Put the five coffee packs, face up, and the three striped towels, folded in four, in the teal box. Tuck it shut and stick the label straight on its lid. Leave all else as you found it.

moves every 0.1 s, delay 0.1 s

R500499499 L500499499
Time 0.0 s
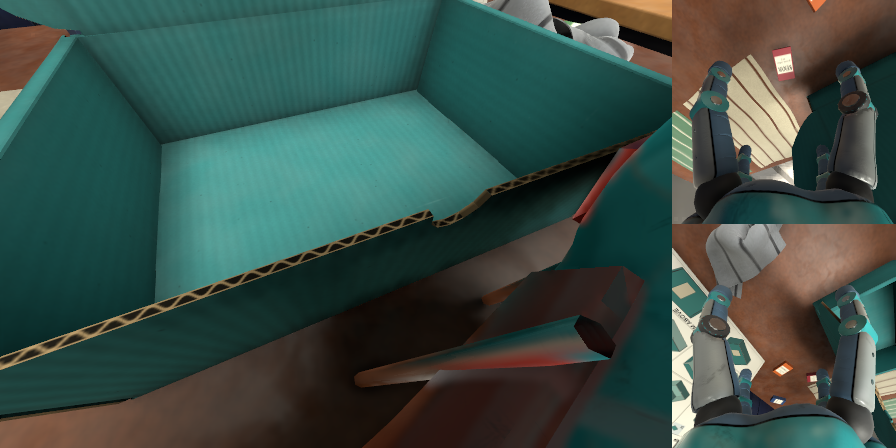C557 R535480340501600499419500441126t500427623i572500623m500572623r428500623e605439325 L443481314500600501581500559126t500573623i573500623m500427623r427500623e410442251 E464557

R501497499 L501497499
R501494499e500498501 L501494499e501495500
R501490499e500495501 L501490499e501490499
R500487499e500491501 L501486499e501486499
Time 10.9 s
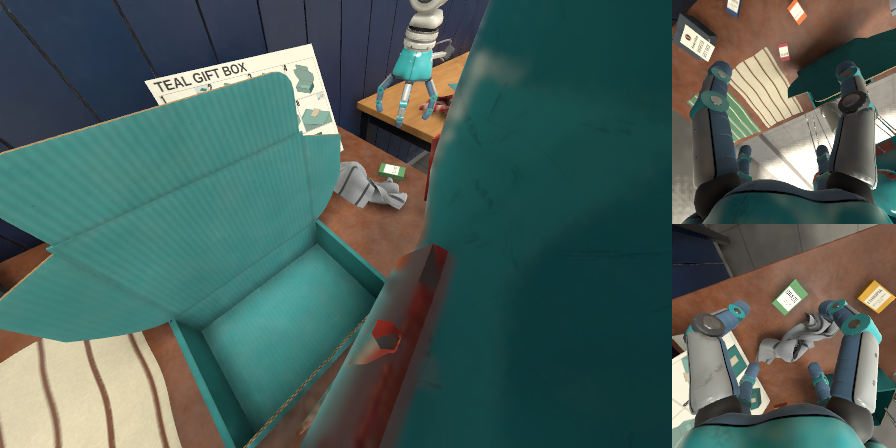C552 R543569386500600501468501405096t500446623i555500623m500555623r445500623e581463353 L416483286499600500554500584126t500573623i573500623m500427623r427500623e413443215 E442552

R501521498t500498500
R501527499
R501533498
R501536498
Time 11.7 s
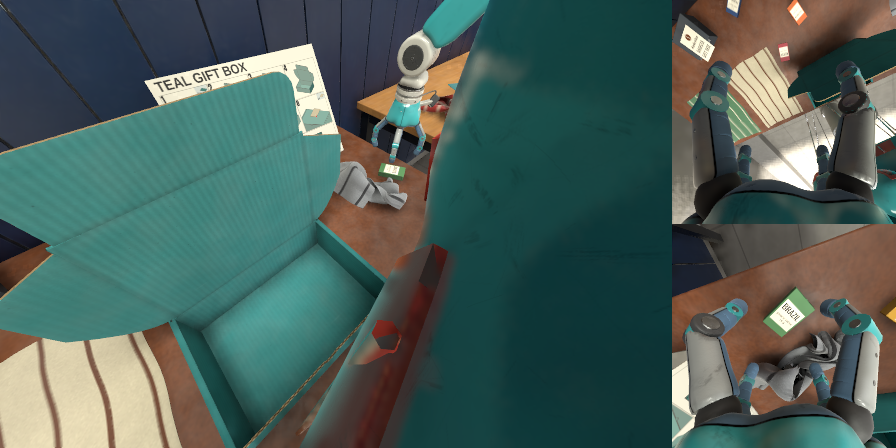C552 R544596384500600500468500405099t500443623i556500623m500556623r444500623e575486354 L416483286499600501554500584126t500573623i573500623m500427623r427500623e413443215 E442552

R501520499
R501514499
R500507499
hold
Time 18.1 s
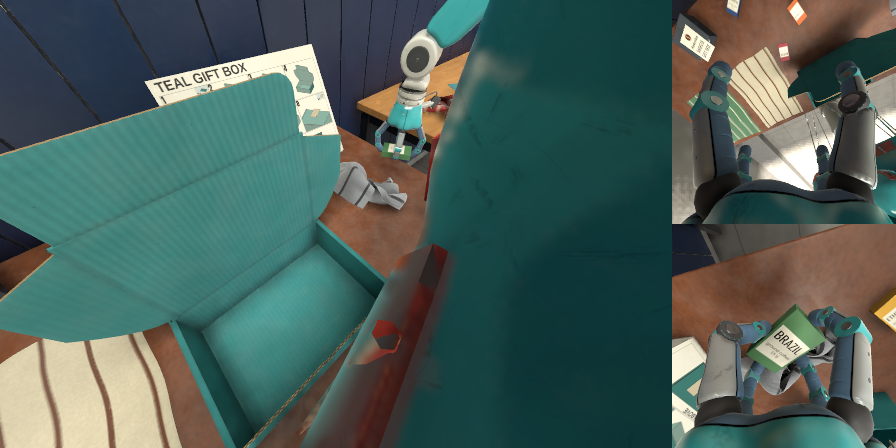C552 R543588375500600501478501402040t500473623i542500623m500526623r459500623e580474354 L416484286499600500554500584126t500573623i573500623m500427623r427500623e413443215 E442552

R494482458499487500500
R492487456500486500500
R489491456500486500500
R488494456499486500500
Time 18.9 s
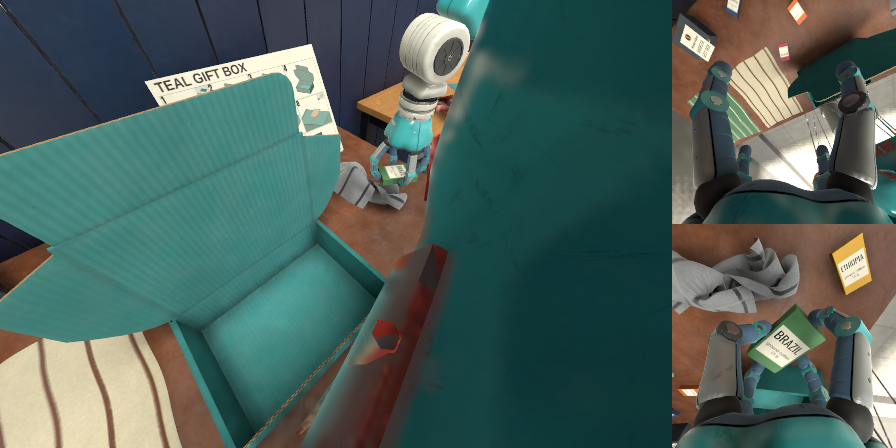C552 R532580338500600500521500402040t500473623i542500623m500526623r459500623e580475353 L416484286499600500554500584126t500573623i573500623m500427623r427500623e413443215 E442552

R483497458500487500500
R481498459500487500500
R479498460500487500500e478532501
R477499461500488500500
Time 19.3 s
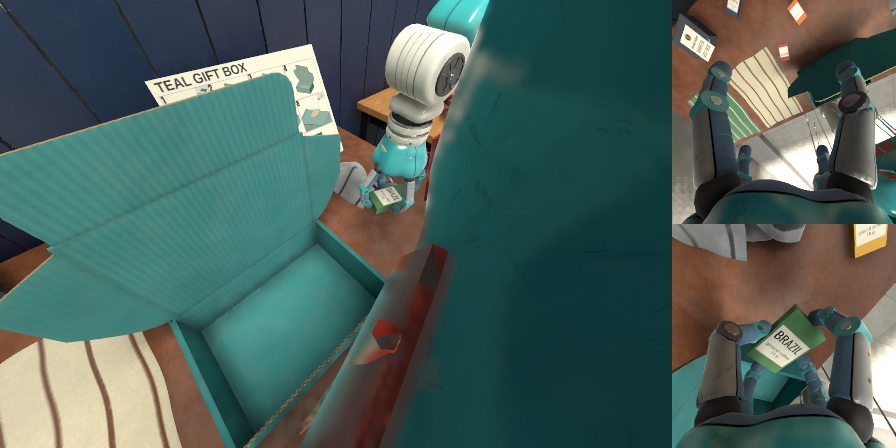C552 R524579320500600500540500408040t500473623i542500623m500526623r459500623e574488354 L416484286499600500554500584126t500573623i573500623m500427623r427500623e413443215 E442552

R475500463500488500500
R475501463500489499500
R474502464500489499500
R473505465500490500500
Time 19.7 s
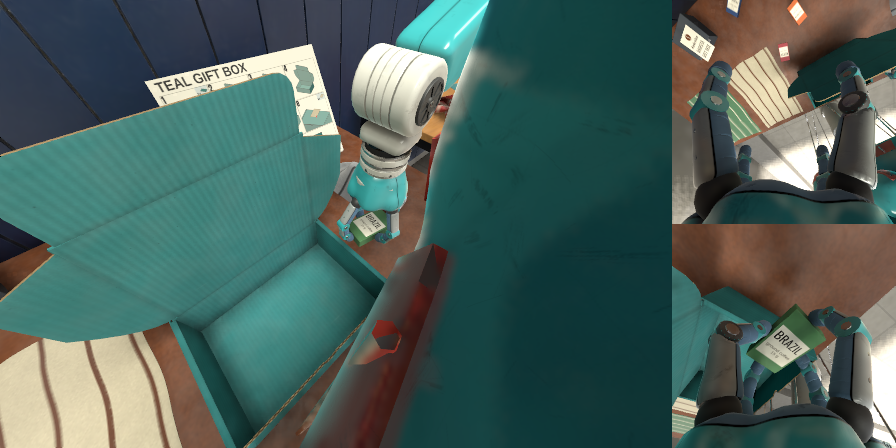C552 R513580303501600500555499417040t500473623i542500623m500526623r459500623e559504351 L416484286499600500554500584126t500573623i573500623m500427623r427500623e413443215 E442552

R473506466500491501500
R476506470500492500500
R479505476500493500500
R484504482500495500500
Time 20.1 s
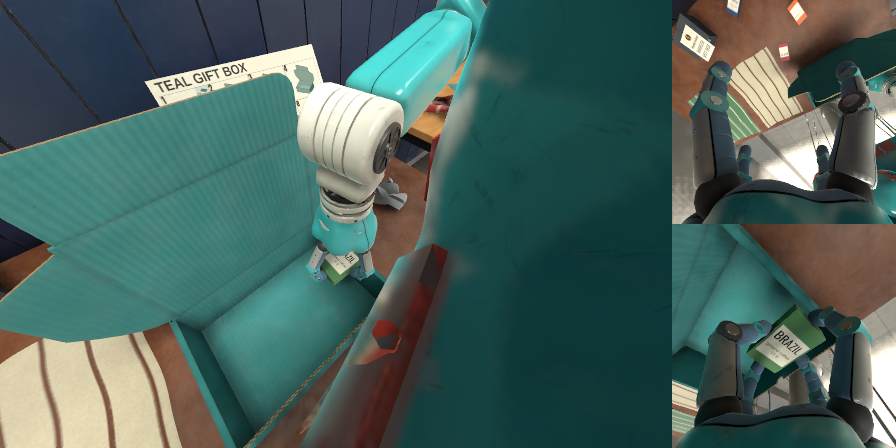C552 R501583289500600500566500425040t500473623i542500623m500526623r459500623e544516345 L416484286499600501554500584126t500573623i573500623m500427623r427500623e413443215 E442552

R489503488500497500500
R495501493
hold
hold
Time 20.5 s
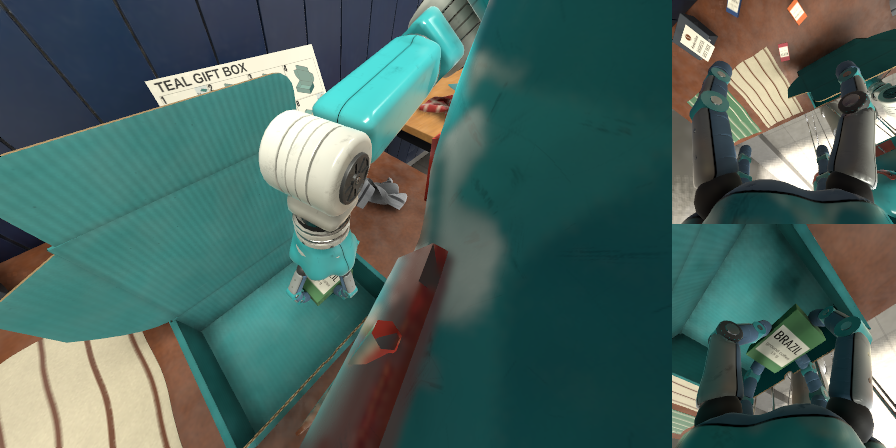C552 R497584285500600500569499427040t500473623i542500623m500526623r459500623e540518342 L416484286499600500554500584126t500573623i573500623m500427623r427500623e413443215 E442552

hold
R502503498
R503508497
R504512497500499501500
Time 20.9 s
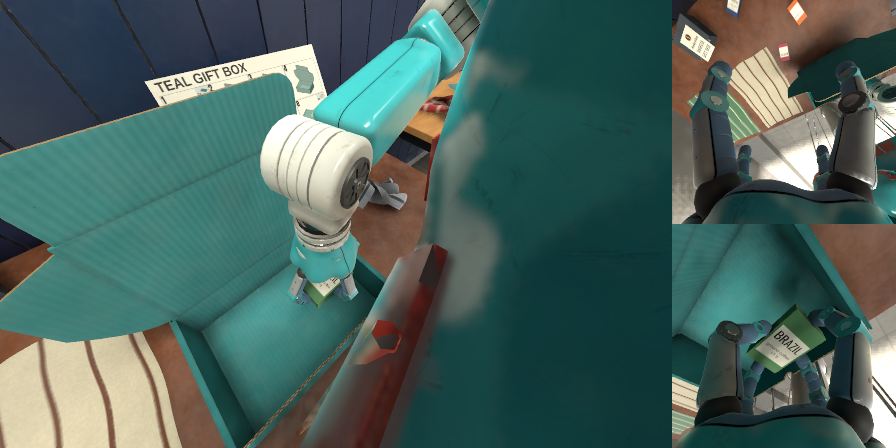C552 R497586284500600500569499427040t500473623i542500623m500526623r459500623e540519342 L416484286499600500554500584126t500573623i573500623m500427623r427500623e413443215 E442552

R503516497
R502521498
R501524499i486501498m501487496r513501498
R501524500
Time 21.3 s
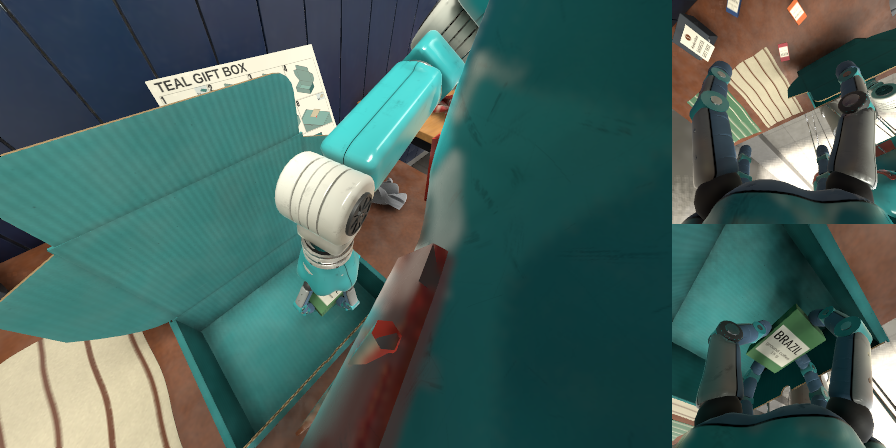C552 R498596283500600500569500428040t500473623i542500623m500526623r459500623e541522339 L416484286499600500554500584126t500573623i573500623m500427623r427500623e413443215 E442552

R500524501
R500521500i486501498m501487495r513501498
R500517499
R500513500
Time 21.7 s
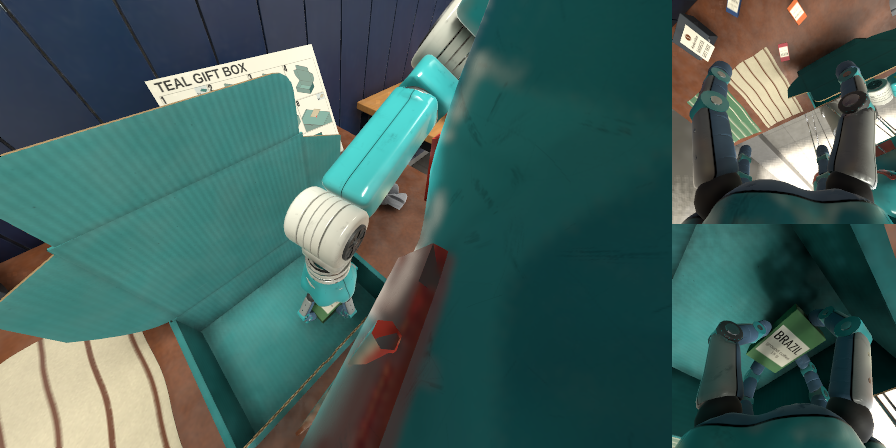C552 R498605283500600500569500428040t500473623i542500623m500526623r459500623e541525336 L416484286499600500554500584126t500573623i573500623m500427623r427500623e413443215 E442552

R500509500
hold
R501500499
R501499500501501500500
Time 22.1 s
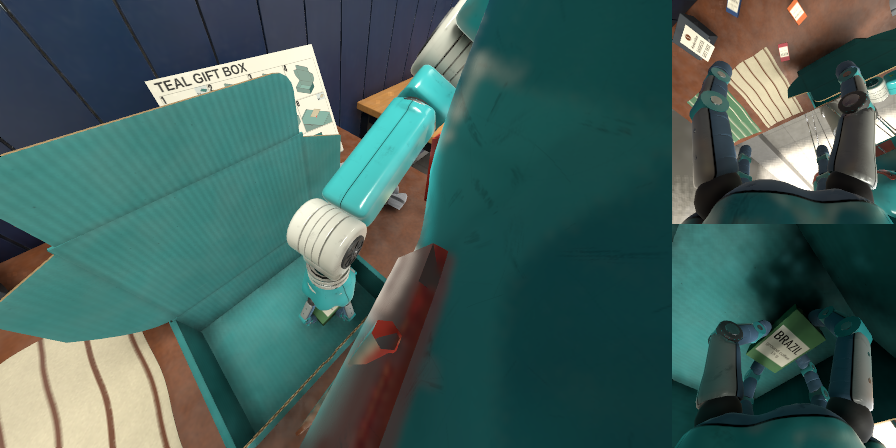C552 R498608283500600500570500428040t500473623i542500623m500526623r459500623e541526335 L416484286499600500554500584126t500573623i573500623m500427623r427500623e413443215 E442552

hold
R500499500500500500500
hold
Ri486501498m501487495r513501498
R500500499i486501498m501487495r513501498
R500502499i486501498m501487495r513501498
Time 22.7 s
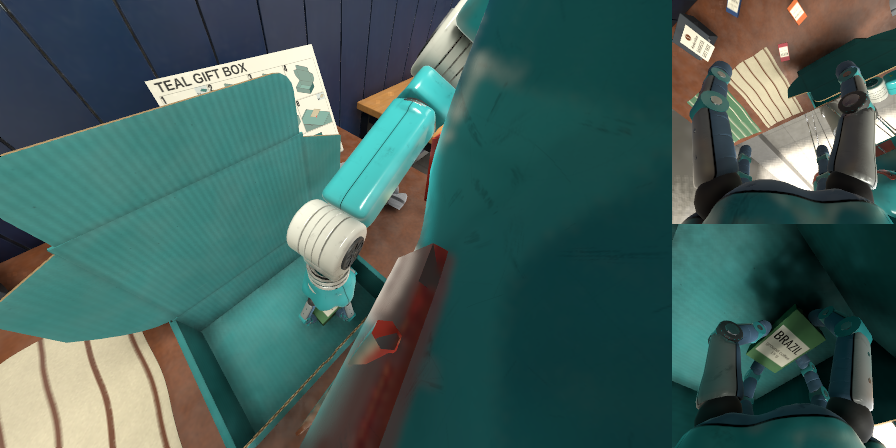C552 R498608283500600500569500428040t500473623i542500623m500526623r459500623e541526335 L416484286499600500554500584126t500573623i573500623m500427623r427500623e413443215 E442552

R501503499i486501498m501487495r513501498
R501503500i486501498m501487495r513501498
R501504500i486501498m501487495r513501498
R501504499i486501498m501487495r513501498
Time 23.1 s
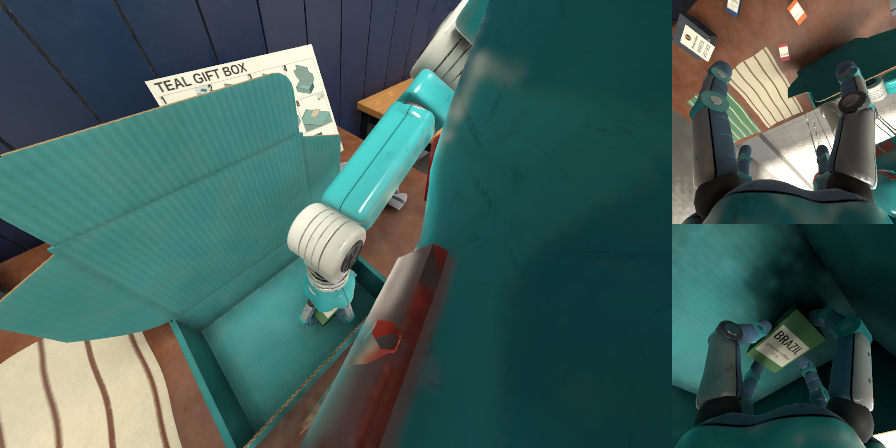C552 R498610283500600500569500428040t500473623i542500623m500526623r459500623e541527334 L416484286499600500554500584126t500573623i573500623m500427623r427500623e413443215 E442552

R500503499i486501498m501487495r513501498
R501499500i486501498m501487495r513501498
R500499499i486501498m501487495r513501498
R500499499i486501498m501487495r513501498
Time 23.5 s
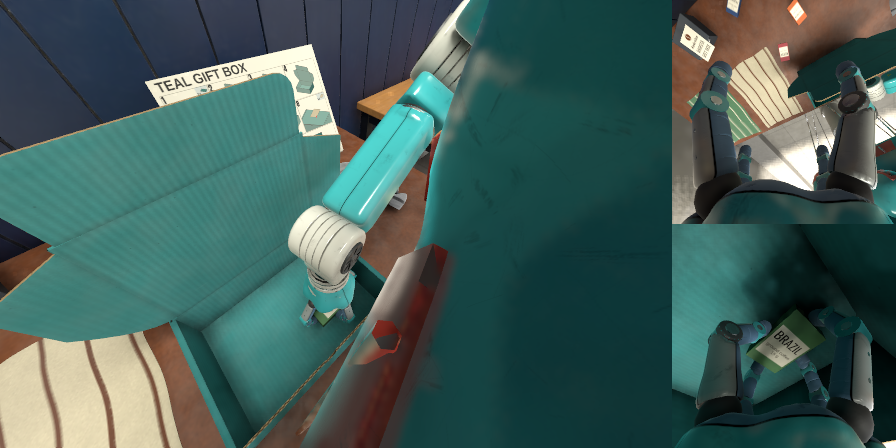C552 R498611283500600500569500428040t500473623i542500623m500526623r459500623e541527334 L416484286499600501554500584126t500573623i573500623m500427623r427500623e413443215 E442552

Ri486501498m501487495r513501498
Ri486501498m501487495r513501498
Ri486501498m502487495r513501498
Rt500498500i501500500m500498499r500501500
Rt500494500i506500500m500502499r494500500
Ri506500500m500502499
Rt500495499i506500500m500503499r494500500
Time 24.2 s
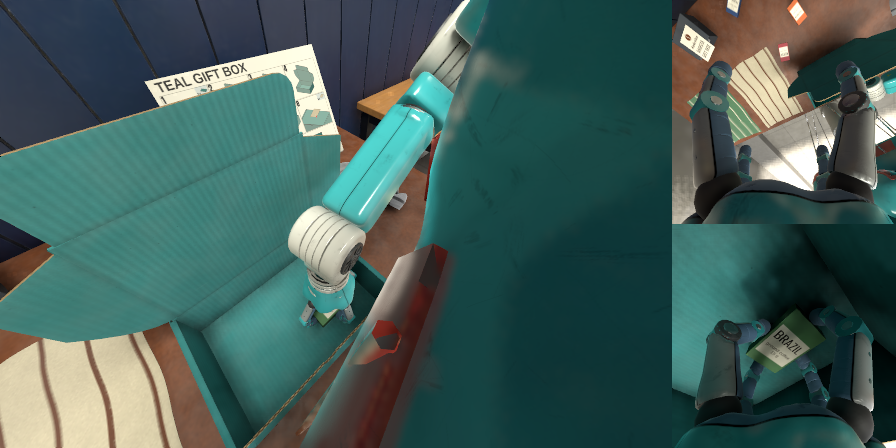C552 R498611283500600500569500428045t500469623i545500623m500527622r456500623e541527334 L416484286499600500554500584126t500573623i573500623m500427623r427500623e413443215 E442552

Rt500498500m500504501
Ri502500500m500505501r498500500
hold
hold
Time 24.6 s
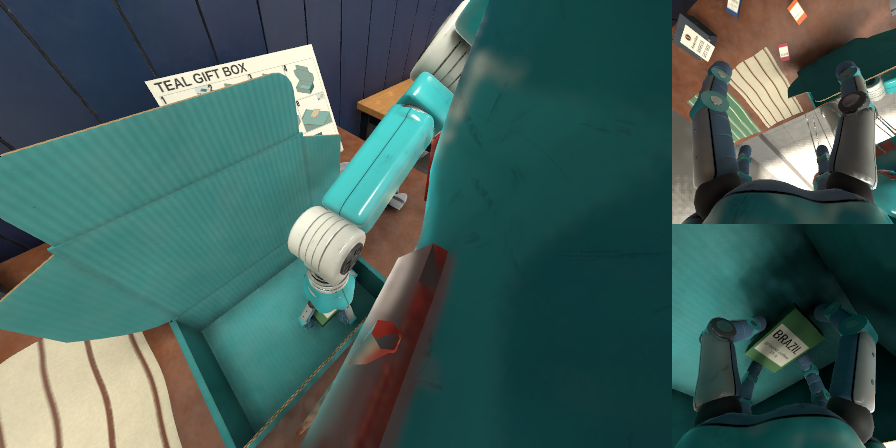C552 R498611283500600500569500428052t500466623i550500623m500531623r452500623e541527334 L416484286499600500554500584126t500573623i573500623m500427623r427500623e413443215 E442552

hold
Rt500499500
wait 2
R501483500
R501468500
R500463500
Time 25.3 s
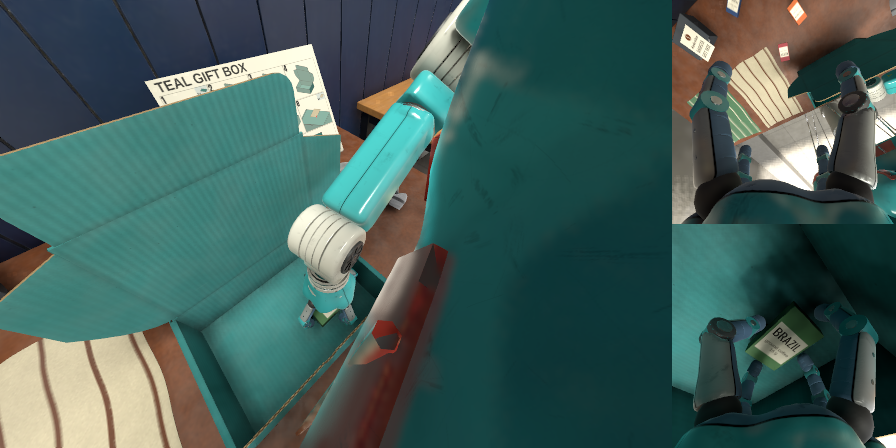C552 R498606283500600500569500428054t500465623i550500623m500533623r452500623e541525337 L416484286499600500554500584126t500573623i573500623m500427623r427500623e413443215 E442552

R500463499
R501462499
R501465500
R501479500
